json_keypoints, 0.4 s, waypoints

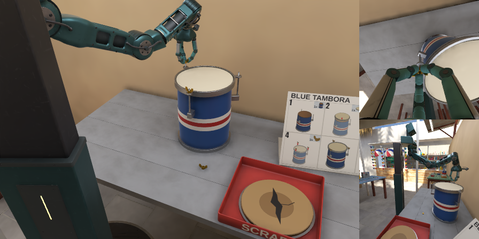R 524 -375 338, 0 0 -100, -90 -44 0, 8, tips 0 -10 152, 11 6 152, -13 8 152. Base. Camera -701 -432 831, 83 6 -55, 5 -100 -4
{"arm": {"points": [523.8, -375.5, 458.3, 536.6, -368.9, 338.3, 511.2, -381.4, 338.2], "thumb": [0.0, -9.6, 152.0], "index": [10.8, 6.2, 151.5], "middle": [-13.3, 7.7, 152.3]}, "base": [0.0, 0.0, 0.000]}

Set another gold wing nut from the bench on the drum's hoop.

{"arm": {"points": [524.0, -375.8, 455.8, 533.1, -371.1, 335.9, 515.1, -379.9, 335.8], "thumb": [-1.0, -3.2, 149.1], "index": [0.8, 5.2, 147.5], "middle": [-0.3, -0.3, 144.3]}}
